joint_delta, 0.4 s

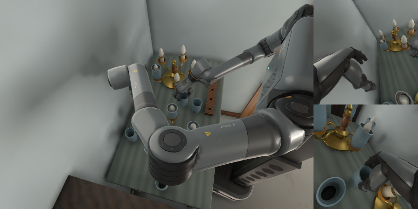R joints 7 36 -49 111 22 -50 9, 449 -60 116, 1 -1 -100, 69 72 0, 45, tips 16 14 123, 26 76 124, 6 75 124, -13 41 61. L joints 88 68 -94 102 102 -35 -4, 630 137 364, 0 -1 -100, -62 78 0, 76, tips 16 0 124, 28 -93 125, 6 -93 125, -13 -40 67. Torso joints 849. Base. Camera 252 499 1018, 30 -42 -86, -89 -46 -8

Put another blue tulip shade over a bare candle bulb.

R553558572651596350529485t501517497i499491499m500492498r500501496 L500499500499500500500499t500500500i500500500m500501500r500500500 B500500500
